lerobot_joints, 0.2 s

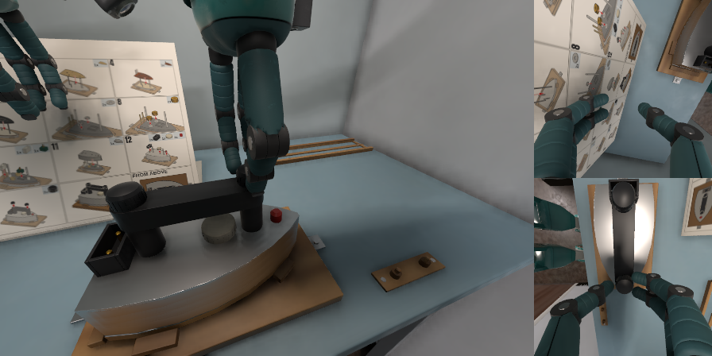R joints 116 42 -93 116 -76 70 -98, 344 -17 149, -1 1 -100, 98 20 -1, 24, tips 0 -21 145, 12 20 146, -12 20 146. L joints 105 71 -88 101 -75 82 -109, 476 242 191, 0 0 -100, -93 -36 -1, 40, tips 0 30 146, 12 -27 146, -12 -28 147. Torso joints 474. Base. Head -8 32. Camera 197 -12 227, 84 -12 -53, -14 -99 0
{"right_j1.pos": 115.9, "right_j2.pos": 42.4, "right_j3.pos": -93.3, "right_j4.pos": 116.4, "right_j5.pos": -76.1, "right_j6.pos": 69.6, "right_j7.pos": -98.0, "right_grip.pos": 19, "right_thumb_x.pos": 0.0, "right_thumb_y.pos": -21.1, "right_thumb_z.pos": 145.4, "right_index_x.pos": 11.5, "right_index_y.pos": 19.8, "right_index_z.pos": 146.3, "right_middle_x.pos": -11.5, "right_middle_y.pos": 19.8, "right_middle_z.pos": 146.3, "left_j1.pos": 105.5, "left_j2.pos": 71.0, "left_j3.pos": -88.1, "left_j4.pos": 100.9, "left_j5.pos": -75.3, "left_j6.pos": 82.5, "left_j7.pos": -108.7, "left_grip.pos": 32, "left_thumb_x.pos": 0.0, "left_thumb_y.pos": 29.5, "left_thumb_z.pos": 145.5, "left_index_x.pos": 11.5, "left_index_y.pos": -27.5, "left_index_z.pos": 146.2, "left_middle_x.pos": -11.5, "left_middle_y.pos": -27.9, "left_middle_z.pos": 146.5, "t1.pos": 473.6, "forward.pos": 0.0, "left.pos": 0.0, "turn_left.pos": 0.0, "pan.pos": -8.0, "tilt.pos": 31.9}

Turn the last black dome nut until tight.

{"right_j1.pos": 114.7, "right_j2.pos": 42.7, "right_j3.pos": -91.4, "right_j4.pos": 116.6, "right_j5.pos": -76.9, "right_j6.pos": 71.5, "right_j7.pos": -124.7, "right_grip.pos": 19, "right_thumb_x.pos": 0.0, "right_thumb_y.pos": -20.6, "right_thumb_z.pos": 145.4, "right_index_x.pos": 11.5, "right_index_y.pos": 19.7, "right_index_z.pos": 146.3, "right_middle_x.pos": -11.5, "right_middle_y.pos": 19.7, "right_middle_z.pos": 146.4, "left_j1.pos": 105.9, "left_j2.pos": 71.3, "left_j3.pos": -87.9, "left_j4.pos": 101.1, "left_j5.pos": -75.2, "left_j6.pos": 82.7, "left_j7.pos": -108.6, "left_grip.pos": 32, "left_thumb_x.pos": 0.0, "left_thumb_y.pos": 29.9, "left_thumb_z.pos": 145.4, "left_index_x.pos": 11.5, "left_index_y.pos": -27.6, "left_index_z.pos": 146.2, "left_middle_x.pos": -11.5, "left_middle_y.pos": -28.0, "left_middle_z.pos": 146.5, "t1.pos": 472.2, "forward.pos": 0.0, "left.pos": 0.0, "turn_left.pos": 0.0, "pan.pos": -8.1, "tilt.pos": 31.8}
